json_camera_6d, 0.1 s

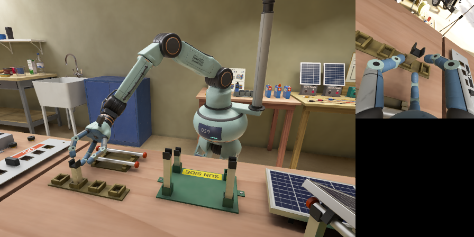R -322 135 637, -23 75 -62, -97 -10 24, 47, tips 0 -32 147, 27 16 146, -27 16 146. Base. Camera 416, 1 -95 -32
{"arm": {"position": [-0.322, 0.135, 0.637], "rotation": [-0.120, -0.657, -0.744, -0.965, -0.098, 0.242], "gripper": 0.047, "thumb": [0.000, -0.032, 0.147], "index": [0.027, 0.016, 0.146], "middle": [-0.027, 0.016, 0.146]}, "base": [0.000, 0.000, 0.000]}

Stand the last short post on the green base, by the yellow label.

{"arm": {"position": [-0.327, 0.153, 0.622], "rotation": [-0.119, -0.658, -0.743, -0.965, -0.099, 0.242], "gripper": 0.047, "thumb": [0.000, -0.032, 0.146], "index": [0.027, 0.016, 0.146], "middle": [-0.028, 0.016, 0.146]}, "base": [0.000, 0.000, 0.000]}
